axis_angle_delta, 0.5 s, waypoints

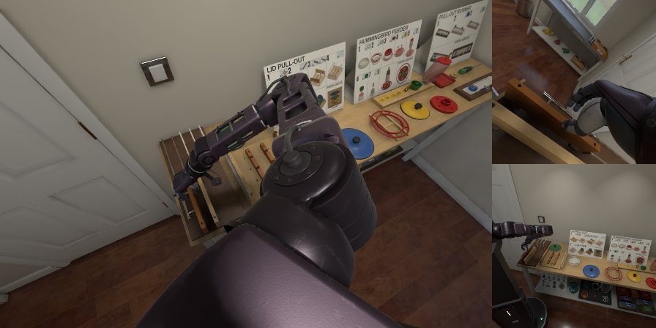R 389 -164 119, 0 0 -100, 50 87 0, 24, tips 13 21 105, 20 58 105, 5 58 105, -8 34 55, -18 33 50. Base. Head -56 59. Camera 88 -59 741, 29 -42 -86, -83 -56 0

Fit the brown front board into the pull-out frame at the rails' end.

position: -0.1 0.0 -4.4; rotation: 0.37 0.55 0.75 0.5; gripper: 2.5; thumb: 0.0 -0.1 0.0; index: 0.0 0.0 0.0; middle: 0.0 0.0 0.0; ring: 0.0 0.0 0.0; little: 0.1 0.0 -0.1
base: 0.0 0.0 0.0
